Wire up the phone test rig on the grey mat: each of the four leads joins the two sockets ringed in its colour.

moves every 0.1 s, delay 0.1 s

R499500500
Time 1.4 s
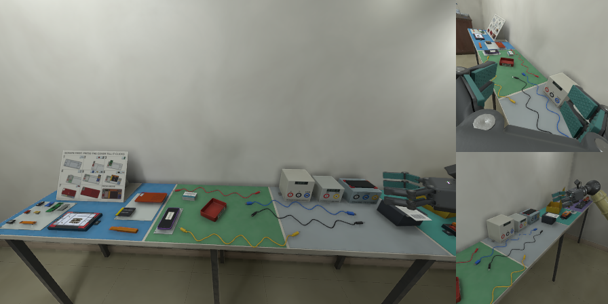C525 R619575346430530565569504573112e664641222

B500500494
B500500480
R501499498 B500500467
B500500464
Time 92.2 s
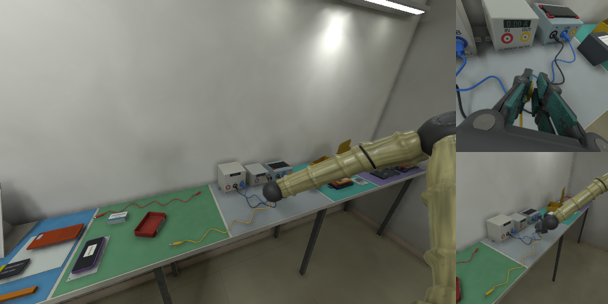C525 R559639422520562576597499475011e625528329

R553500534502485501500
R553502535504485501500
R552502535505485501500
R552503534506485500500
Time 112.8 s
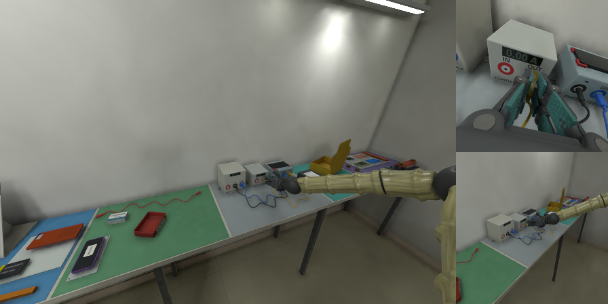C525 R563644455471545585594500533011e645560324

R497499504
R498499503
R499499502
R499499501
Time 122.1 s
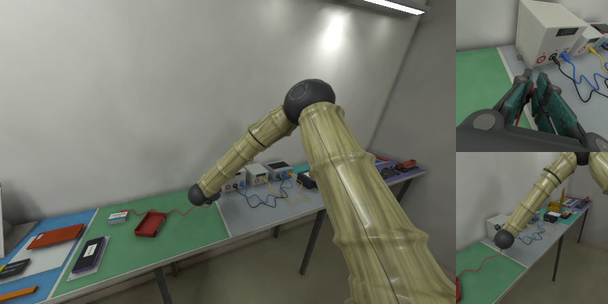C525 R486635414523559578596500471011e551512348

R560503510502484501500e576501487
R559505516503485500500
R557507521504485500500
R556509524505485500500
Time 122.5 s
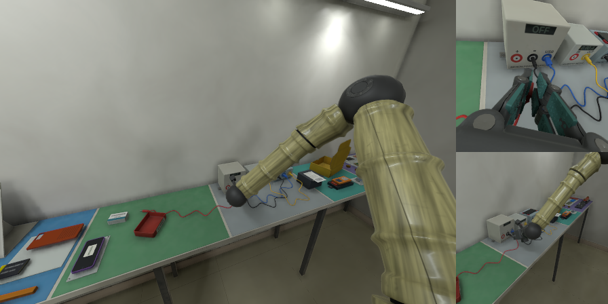C525 R511636416503557582600502495011e584512342

R556510526506485500500e573530482
R554509527506486500500e570533479
R549508525506487500500e564535477
R545508522505488500500
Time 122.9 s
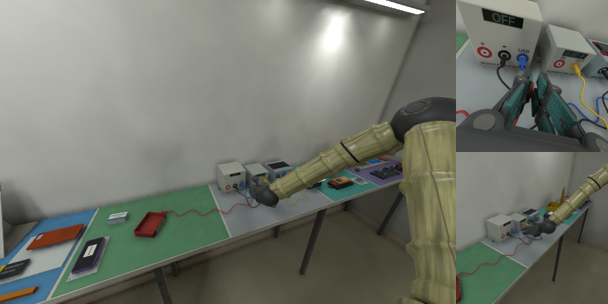C525 R535640427485551585599501517011e615524334

R537506518504490500500
R528504514503493500500
R518502509502495500500
R510501505
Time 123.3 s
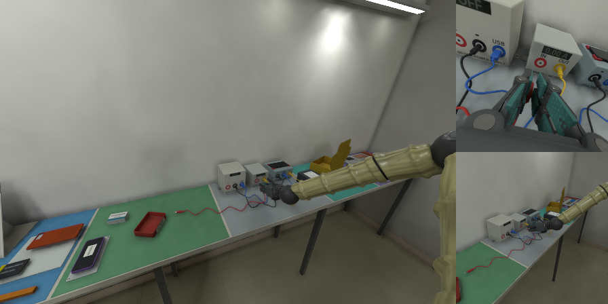C525 R551643435472546584595500532010e635537325

R505500503501499500500
hold
hold
hold
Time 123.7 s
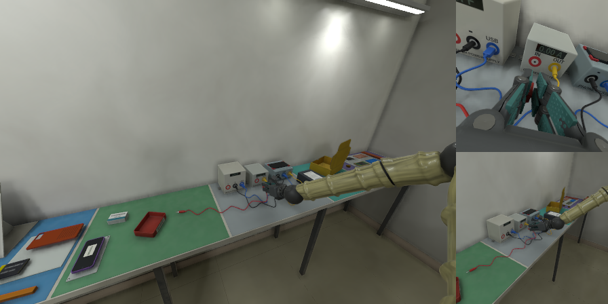C525 R554643436469545584594500534010e639541323

hold
hold
hold
R498499499
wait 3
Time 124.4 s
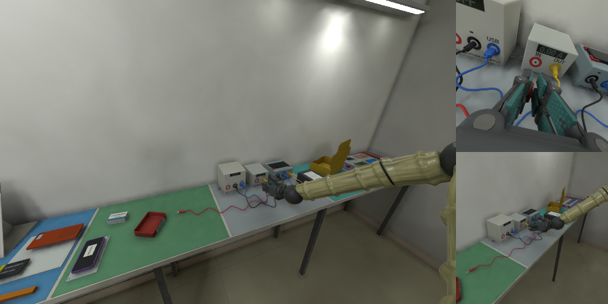C525 R554643436469545584594500534010e638541323

R498500504
R497500509500499500500
R495501515
R493500520500499500500e488500513
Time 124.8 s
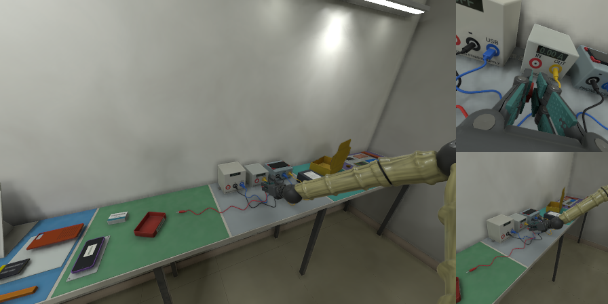C525 R553643438469545584594500535010e638541324

R492500520500499500500e486499514
R493500518500499500500
R495499513
R496499510
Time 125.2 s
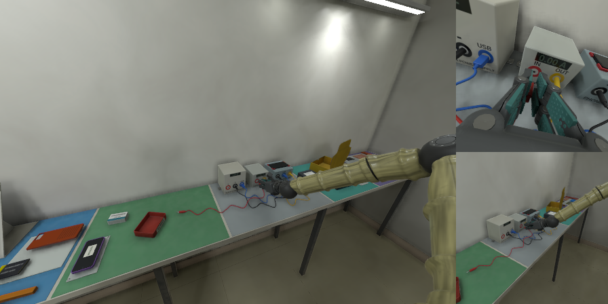C525 R551644447468545583593500536010e633542330

R497499507
R497500505
R498499504
R498499504
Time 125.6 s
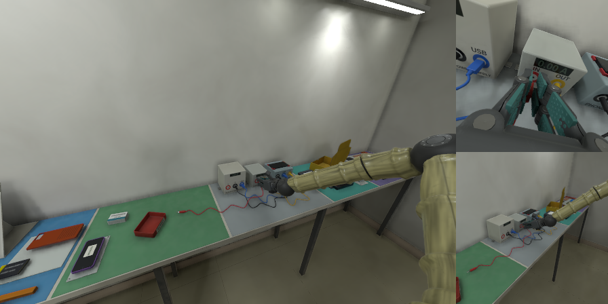C525 R549644450467545583593500536010e630542332

R498499503
R498499502
hold
hold
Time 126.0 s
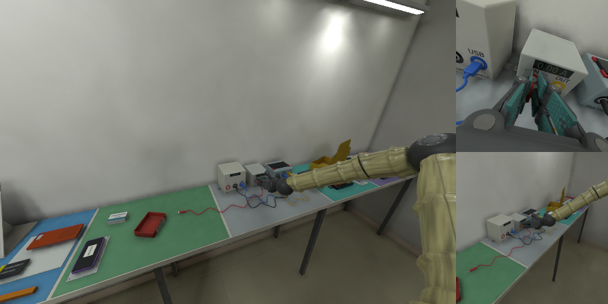C525 R549644452468545583593500536011e629542333

R498499504
R496499507
R495500508501500500500
R496500508
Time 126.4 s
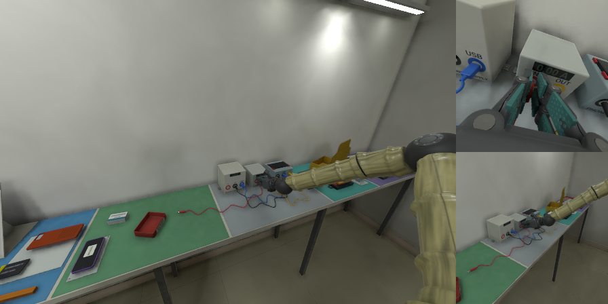C525 R548644453468545583593500536011e628542334

R496500509502499501500
R496500509503499501500
R496500508
R496500507
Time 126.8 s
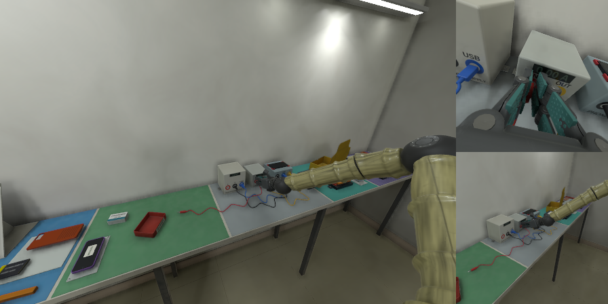C525 R548644455467544584593500537011e628544335

R497499503501500500500
R499499499500500500500
R500499497
R499499498500499500500
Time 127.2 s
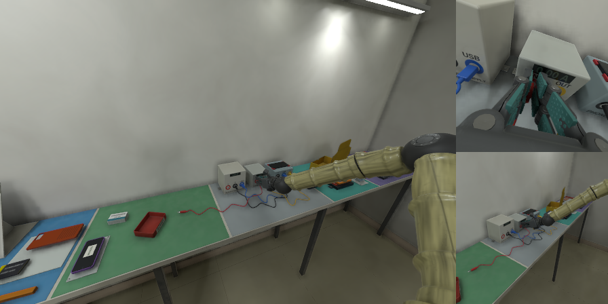C525 R548644454468545584593499536011e628543334

hold
hold
R498499498500500501513
hold
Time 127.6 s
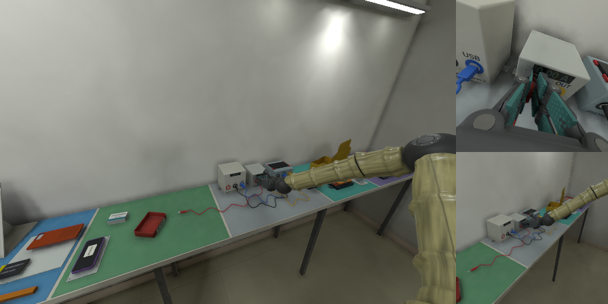C525 R548644454468545584593499536011e628543334

R500497496499499500500
R502494493498499499500
R503489487497499499500
R499485481496497498503
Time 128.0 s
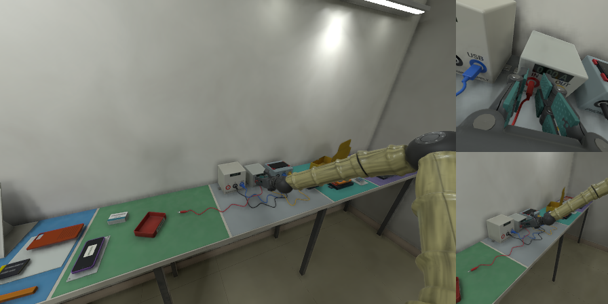C525 R549642452467546582593500537024e628541333

R485486477496491496500
R470489477495485496500
R458493478495479495500
R452496479495476495500
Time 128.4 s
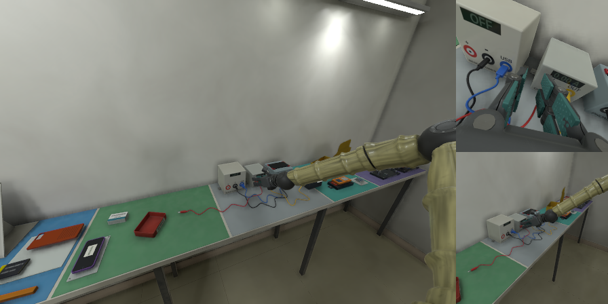C525 R541637443457553573586498551027e628532329

R449497479496475495500
R447499479496475496504
R445500479496475497500
R443501479497475497500e488518519
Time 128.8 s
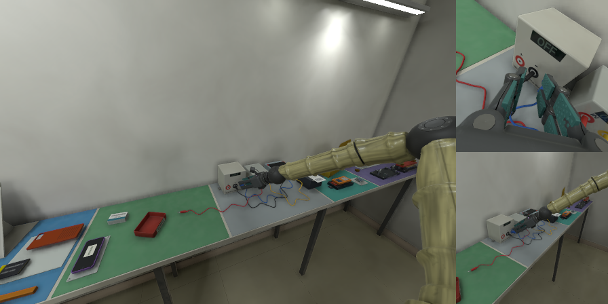C525 R515636433436561547558498581031e622533335

R442503479498476498500e487524522
R442505479498477500500e484527524
R441507478498479502500e482531525
R441508478499481504500
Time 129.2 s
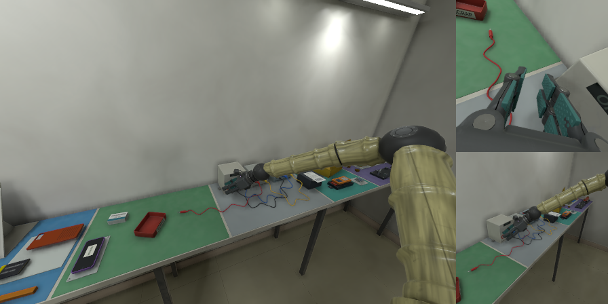C525 R494637425426563525531499595031e617540342

R442510479500484505500
R442511479500485506500
R442513479500487508500
R443514479500488508500e478548522
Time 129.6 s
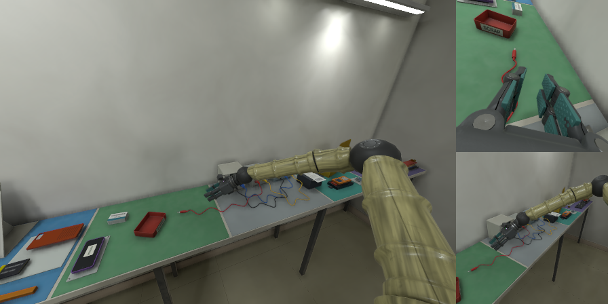C525 R469641417418557506508501600031e607553352

R449513481500489508500
R454511483501490508500
R462509486501493507500
R470507488500495505500
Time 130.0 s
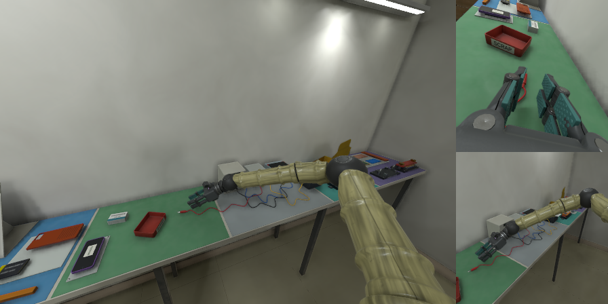C525 R448646409413548493492500600031e598570360

R480505492500496503500
R488503496500498502500
R494502498500499501500
R498500499
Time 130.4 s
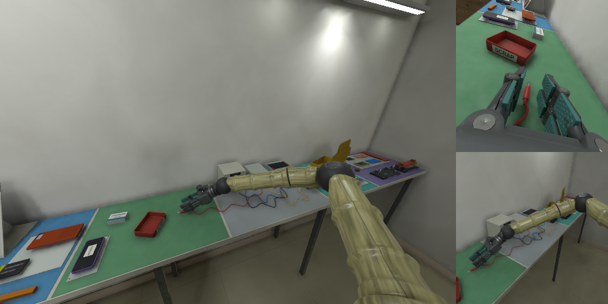C525 R441648406411545489488500599031e592577363

hold
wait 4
R501500499
hold
R500500500
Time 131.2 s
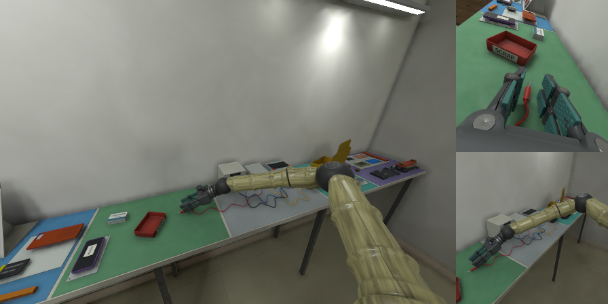C525 R441648406411545489487500599031e592578363

hold
hold
R499503499500500500496
R498506499500500500491
R497509499
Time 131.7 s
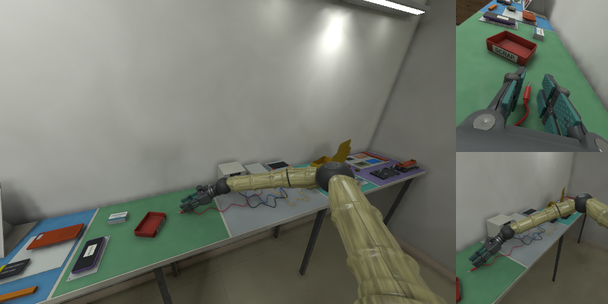C525 R441649406411545489487500599030e592578364

R497511499
R498510499
R499507500
R500504500
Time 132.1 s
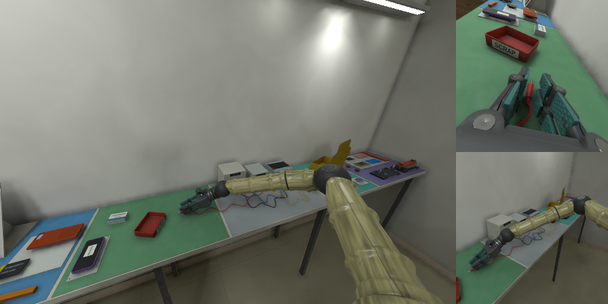C525 R439653406411545489487500599022e591581364

hold
R500501500
R500501500500500500478
hold
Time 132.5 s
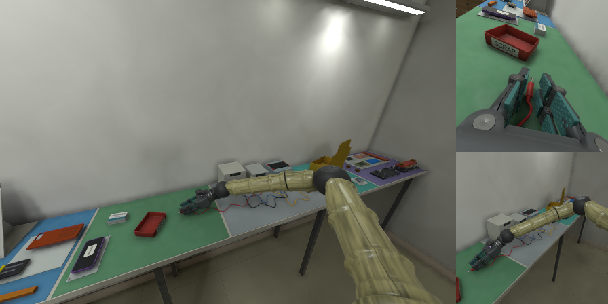C525 R439654406411544489487500599022e590582364

hold
hold
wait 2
R500497500
R500491500e502494499
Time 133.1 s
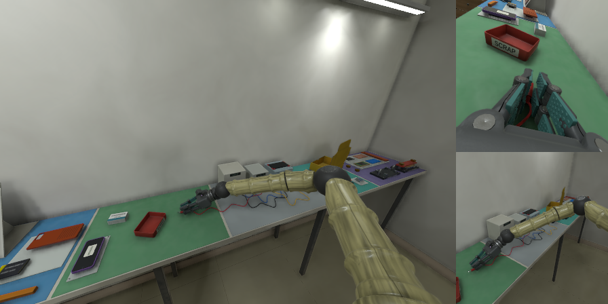C525 R439654406411544489487500599011e591582364

R503483501500502499500e504486498
R509478502500505498500e510476495
R518478504499511496500
R526483505499516493500
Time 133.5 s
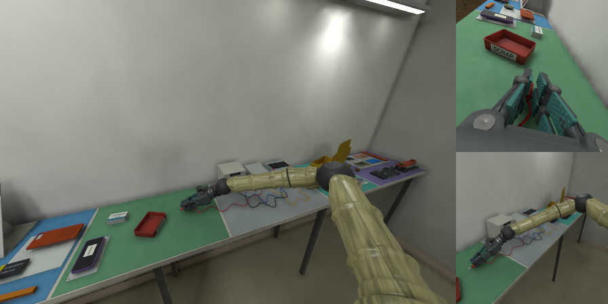C525 R441648406411546492491500600011e593576363

R531487506499518492500
R532489506498519492500
R534491507498520492500
R537492508499522492500
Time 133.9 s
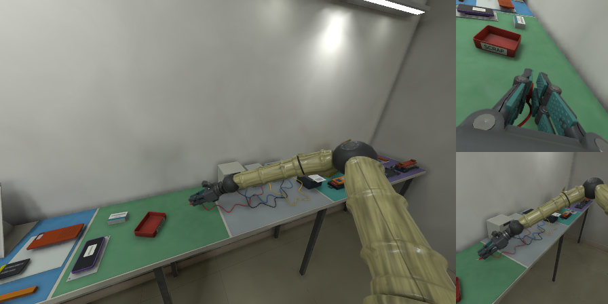C525 R454642409417554513517502599011e597553357

R540493509500524493500
R542495510500525495500e484443479
R543498510502525498500e487456482
R543501510503525500500e493471486
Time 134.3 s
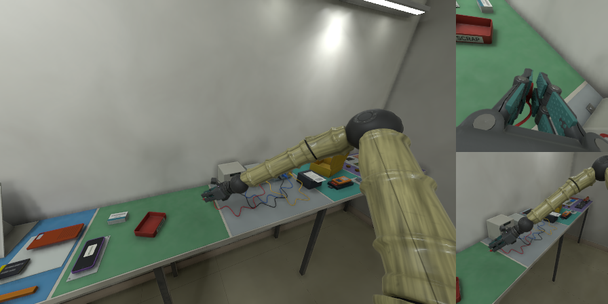C525 R471639413431561539549501587011e594528348

R542504509505525502500
R541506508506525504500
R539506508507523505500
R535506507506521505500e511512502
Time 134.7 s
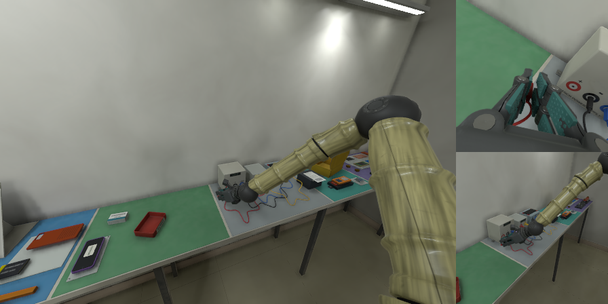C525 R490640416448556565577498563011e596522344

R529506506505518504500
R523506505505514503500
R517504504504511502500
R511503502502507502500
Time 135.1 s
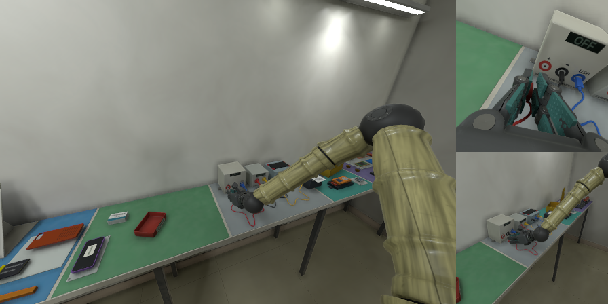C525 R503643419464547581591499541011e601528345

R505502500501504501500
hold
hold
hold
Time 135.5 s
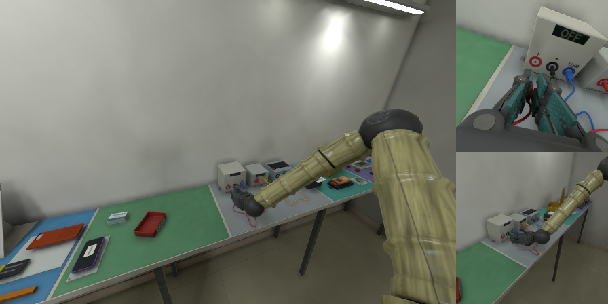C525 R506643419470545584594500534011e602530346

R498500504
R497500509
R495500515
R493500520e489501506
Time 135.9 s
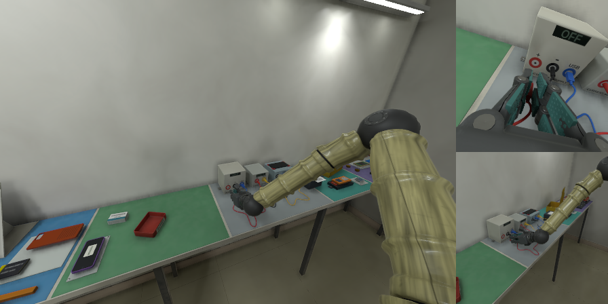C525 R505644421470545584594500534011e601530346

R493500521e487501506
R493500519500501500500
R495499514
R496499509
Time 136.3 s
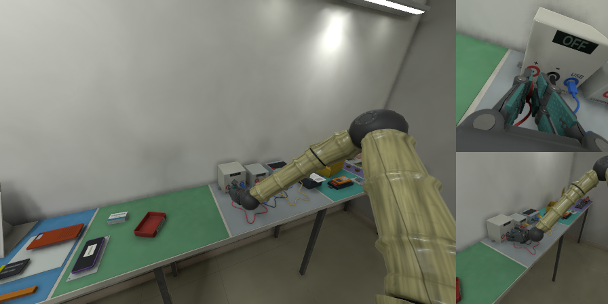C525 R503644430470545584594500534011e596530349

R497499507
R498500505
R498500504
R498500504
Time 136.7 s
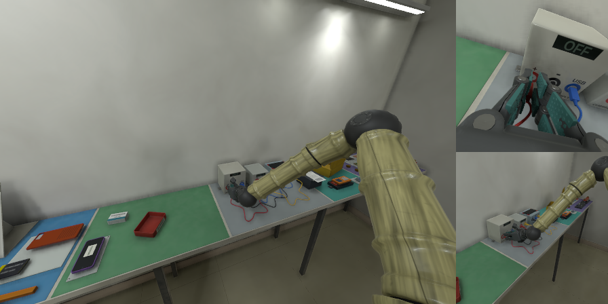C525 R502644433470545584594500533011e594531350

R498499503
R499499502
R499499501
hold
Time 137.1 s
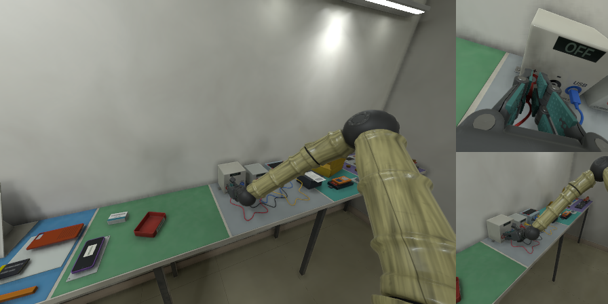C525 R501644435470545584594500533011e594531350

hold
R498500504
R497500507
R496500508501500501500
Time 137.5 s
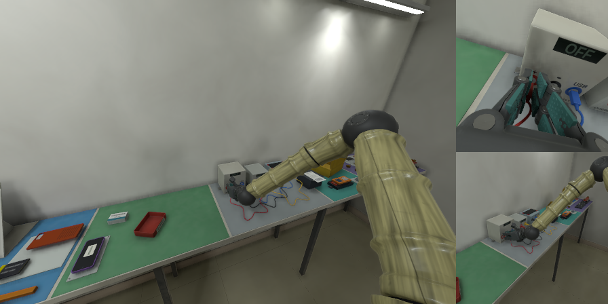C525 R501644436470545584594500533011e593531350

R497500508502500501500
R496500510503500501500
R496501510503500501500
R497500508
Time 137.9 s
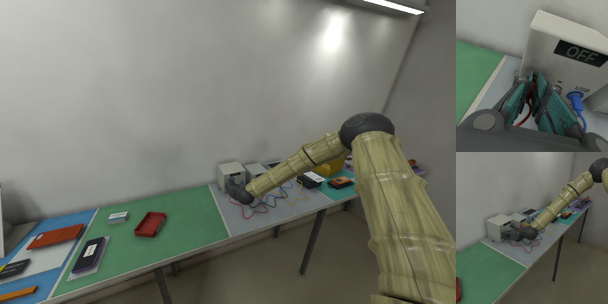C525 R500644438470544585594500533011e592533352

R497500507
R499499503501500500500e497498500
R501499498499500500500
hold
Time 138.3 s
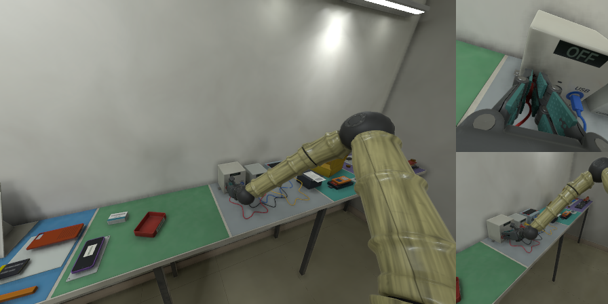C525 R500644438470544585594500534011e592532351

R500500497500500500500
hold
hold
R500500498499500500513
